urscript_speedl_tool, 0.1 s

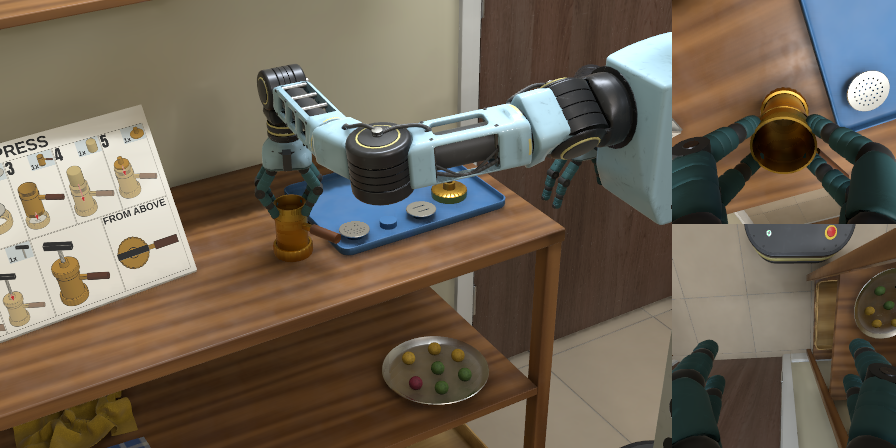R 436 972 1722, 0 100 0, -91 0 -41, 112, tips 19 -66 131, 19 66 131, -19 66 131, -19 -66 131. L -120 851 1496, -1 100 0, 100 1 7, 38, tips 20 26 129, 19 -28 130, -19 -26 130, -19 26 130. Base. Camera 948, -2 51 86, 100 5 0

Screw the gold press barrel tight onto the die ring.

speedl(in_tool([-0.005, 0.005, 0.002, 0.00, 0.00, 0.00]), a=5) # right
rq_move(0) # right
set_thumb([0.000, 0.000, 0.000]) # right
set_index([0.000, 0.000, 0.000]) # right
set_middle([0.000, 0.000, 0.000]) # right
set_ring([0.000, 0.000, 0.000]) # right
speedl(in_tool([-0.001, -0.009, -0.026, 0.00, 0.00, 0.00]), a=5) # left
rq_move(203) # left
set_thumb([0.002, 0.084, 0.035]) # left
set_index([0.000, -0.139, 0.074]) # left
set_middle([0.000, -0.126, 0.071]) # left
set_ring([0.000, 0.121, 0.068]) # left
set_base([0.000, 0.000, 0.00])
